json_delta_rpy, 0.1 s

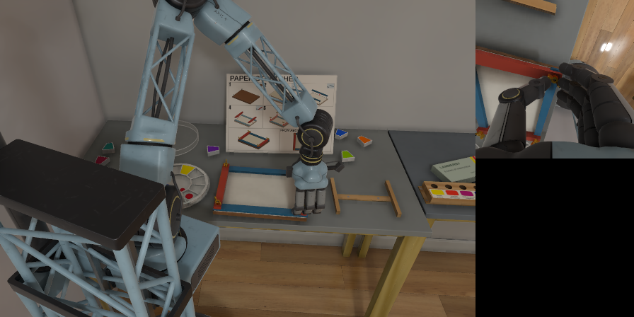R 447 -270 67, 1 0 -100, -87 -49 -1, 12, tips 0 -19 176, 30 16 178, 0 16 178, -30 16 178. Base. Camera -348 -398 864, 72 31 -62, 40 -92 0

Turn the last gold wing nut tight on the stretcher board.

{"arm": {"position": {"x": 0.1, "y": 0.0, "z": 6.9}, "rotation": {"roll": 0.0, "pitch": 0.0, "yaw": 3.7}, "grip": 0.06}}
